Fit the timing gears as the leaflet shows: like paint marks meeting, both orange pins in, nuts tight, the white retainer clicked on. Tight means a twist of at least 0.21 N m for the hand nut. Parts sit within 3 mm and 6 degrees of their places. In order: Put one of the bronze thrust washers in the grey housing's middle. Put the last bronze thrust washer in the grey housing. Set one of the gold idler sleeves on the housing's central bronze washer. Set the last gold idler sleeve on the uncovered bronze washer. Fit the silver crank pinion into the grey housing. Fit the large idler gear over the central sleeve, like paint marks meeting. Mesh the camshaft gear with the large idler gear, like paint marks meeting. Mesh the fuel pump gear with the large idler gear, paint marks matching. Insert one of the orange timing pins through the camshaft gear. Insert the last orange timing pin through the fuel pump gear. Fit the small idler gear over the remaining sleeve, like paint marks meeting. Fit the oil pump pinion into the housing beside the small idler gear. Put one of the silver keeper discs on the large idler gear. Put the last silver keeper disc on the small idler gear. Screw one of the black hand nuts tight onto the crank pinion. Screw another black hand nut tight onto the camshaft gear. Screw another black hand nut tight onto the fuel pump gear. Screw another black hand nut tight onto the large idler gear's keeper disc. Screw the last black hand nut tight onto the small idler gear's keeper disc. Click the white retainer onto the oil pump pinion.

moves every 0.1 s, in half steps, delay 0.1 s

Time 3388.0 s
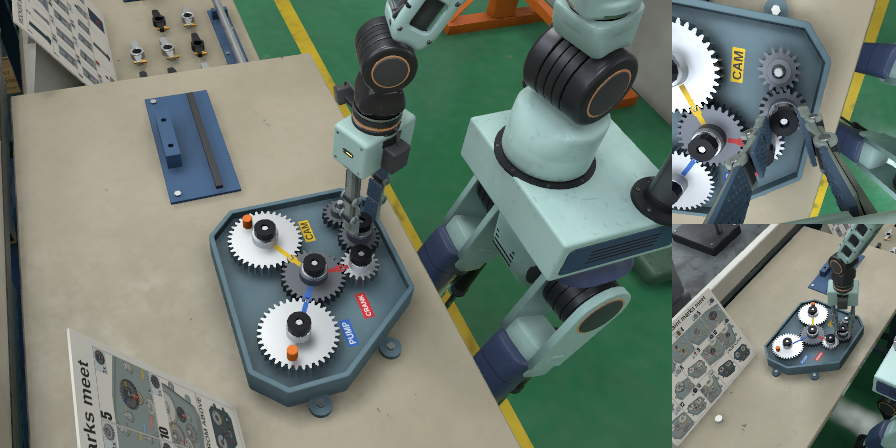C549 R524679410500600500572500570032e570535416

hold
hold
hold
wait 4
R500500500500500500514
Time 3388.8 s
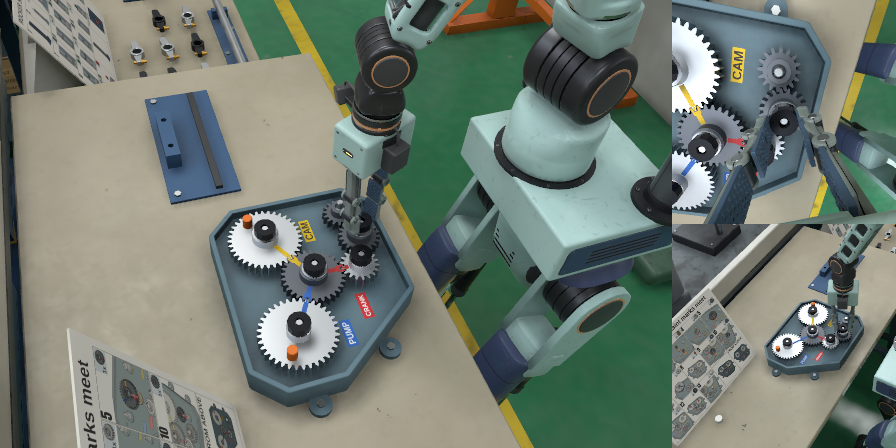C549 R524679410500600500572500570031e570535416

R500500500500500500509
hold
hold
hold
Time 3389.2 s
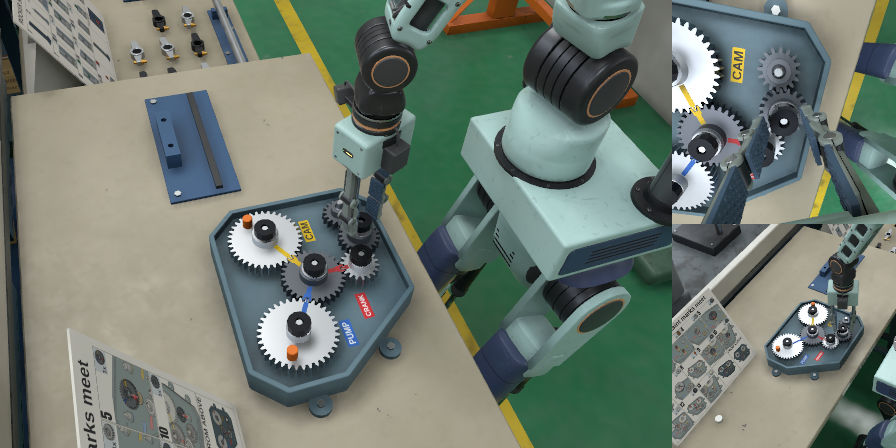C549 R524679410500600500572500570040e570535416

hold
hold
hold
R500500500500500500478
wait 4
